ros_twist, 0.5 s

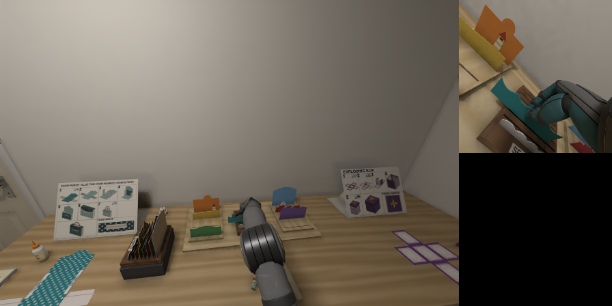R 669 9 102, 10 1 -99, 99 0 10, 0, tips 13 35 104, 18 44 105, 3 45 104. Base. Camera 32 149 744, 92 -10 -38, -11 -99 0

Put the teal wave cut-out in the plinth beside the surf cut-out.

twist: {linear: {x: -0.006, y: -0.060, z: -0.029}, angular: {x: 0.00, y: 0.00, z: 0.00}}
gripper: {position: 0.000}
thumb: {thumb_x: 0.000, thumb_y: 0.000, thumb_z: 0.000}
index: {index_x: 0.000, index_y: 0.000, index_z: 0.000}
middle: {middle_x: 0.000, middle_y: 0.000, middle_z: 0.000}
cmd_vel: {linear: {x: 0.000, y: 0.000}, angular: {z: 0.000}}
